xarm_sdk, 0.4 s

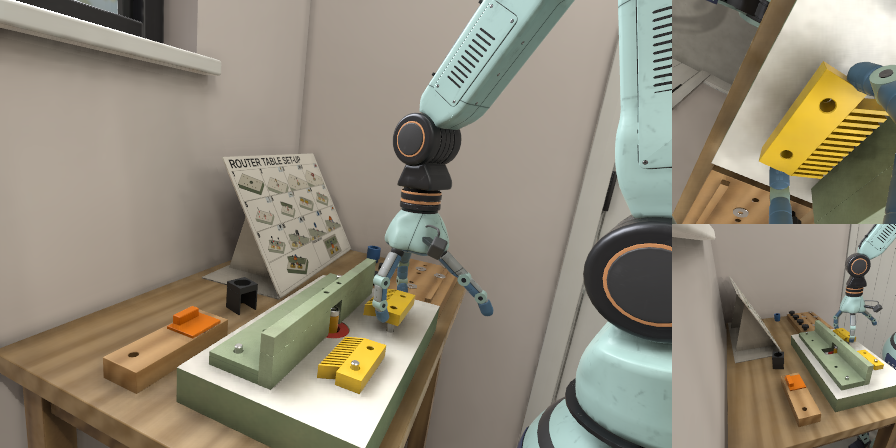R 218 -115 59, -5 1 -100, 99 -10 -5, 136, tips 0 -112 126, 53 26 147, -52 25 147. Base. Camera 167 481 312, 29 -93 -23, -94 -32 10
arm.set_servo_cartesian([218.0, -114.9, 58.7, -177.0, -0.4, 84.1])
arm.set_gripper_position(813)
arm.move_thumb(0.0, -111.6, 126.4)
arm.move_index(52.5, 25.8, 147.4)
arm.move_middle(-52.1, 25.0, 147.4)
base.move(0.0, 0.0, 0.0)

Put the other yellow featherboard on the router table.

arm.set_servo_cartesian([218.2, -114.9, 49.9, -177.1, -0.3, 84.1])
arm.set_gripper_position(726)
arm.move_index(34.5, 23.0, 147.3)
arm.move_middle(-34.2, 22.3, 147.2)
